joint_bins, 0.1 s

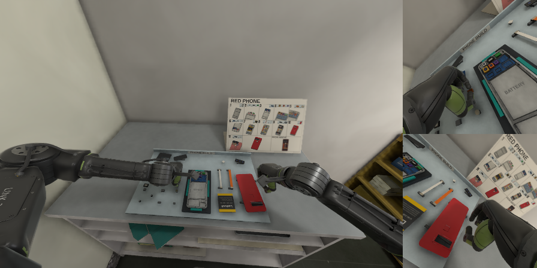R joints 34 56 -40 131 40 -82 48, 425 -214 71, 1 1 -100, 99 14 1, 5, tips 17 33 106, 18 61 108, 6 44 75, -10 40 66, -21 39 60. L joints 85 42 -109 120 36 -71 94, 455 133 15, 0 0 -100, -100 -1 0, 0, tips 17 -35 106, 19 -56 107, 7 -44 68, -10 -41 61, -21 -40 55. Torso joints 374. Base. Camera 109 6 556, 79 6 -61, 7 -100 0

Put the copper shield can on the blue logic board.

128 128 128 128 128 128 128 13 128 128 128 128 128 128 128 128 128 128 128 128 128 128 128 130 128 129 128 130 127 127 0 128 128 128 128 128 128 128 128 128 128 128 128 128 128 128 128 128 128 128
